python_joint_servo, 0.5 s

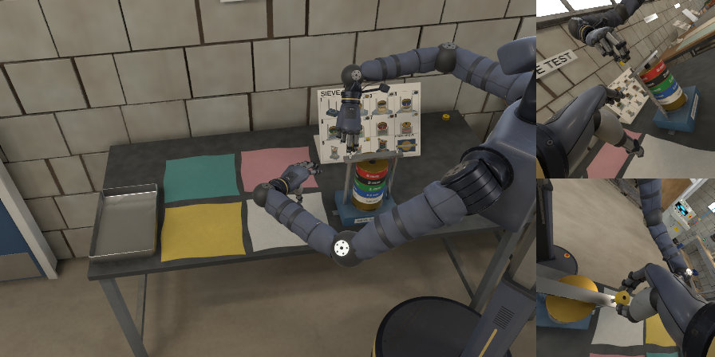R joints 89 12 -94 70 126 -73 -74, 504 54 326, 0 0 -100, -58 81 0, 21, tips 14 26 124, 24 62 125, 6 63 125, -10 43 56, -22 42 51. L joints 38 36 -29 63 117 -84 -89, 553 206 223, 2 -58 -82, -3 82 -58, 96, tips 15 12 123, 21 -106 124, 4 -106 125, -13 -107 122, -28 -104 102. Torso joints 806. Base. Camera -143 1088 1324, 51 -51 -69, -73 -69 -3
right.servo_j([1.562, 0.214, -1.639, 1.229, 2.206, -1.281, -1.294])
right.gripper.move(0.021)
right.move_thumb(0.014, 0.026, 0.124)
right.move_index(0.024, 0.062, 0.125)
right.move_middle(0.006, 0.063, 0.125)
right.move_ring(-0.010, 0.043, 0.056)
right.move_little(-0.022, 0.042, 0.051)
left.servo_j([0.661, 0.632, -0.505, 1.092, 2.041, -1.462, -1.554])
left.gripper.move(0.096)
left.move_thumb(0.015, 0.012, 0.123)
left.move_index(0.021, -0.106, 0.124)
left.move_middle(0.004, -0.106, 0.125)
left.move_ring(-0.013, -0.107, 0.122)
left.move_little(-0.028, -0.104, 0.102)
torso.move(0.806)
base.move(0.000, 0.000, 0.000)

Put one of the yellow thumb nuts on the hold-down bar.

right.servo_j([1.529, 0.211, -1.644, 1.224, 2.185, -1.264, -1.308])
right.gripper.move(0.006)
right.move_thumb(0.016, 0.040, 0.120)
right.move_index(0.024, 0.056, 0.124)
right.move_middle(0.006, 0.055, 0.121)
right.move_little(-0.021, 0.042, 0.051)
